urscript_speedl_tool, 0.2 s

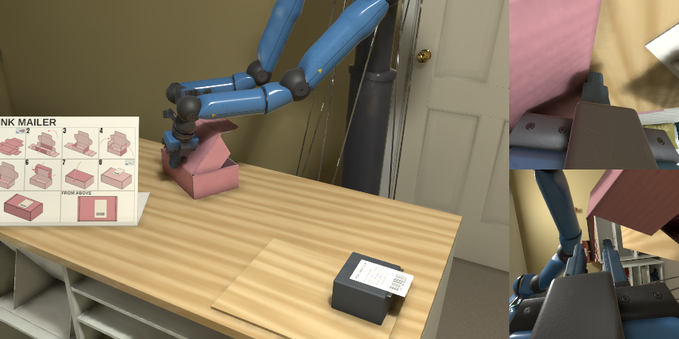R -171 549 1578, 52 0 -85, -3 100 -2, 26. L -250 660 1400, -31 90 30, -85 -12 -51, 0. Base. Camera 737, 0 44 90, 100 0 0

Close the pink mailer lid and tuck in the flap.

speedl(in_tool([0.011, -0.022, -0.119, -0.18, 0.02, -0.17]), a=5) # right
rq_move(185) # right
speedl(in_tool([0.000, 0.000, 0.000, 0.00, 0.00, 0.00]), a=5) # left
rq_move(254) # left
set_base([0.000, 0.000, 0.00])
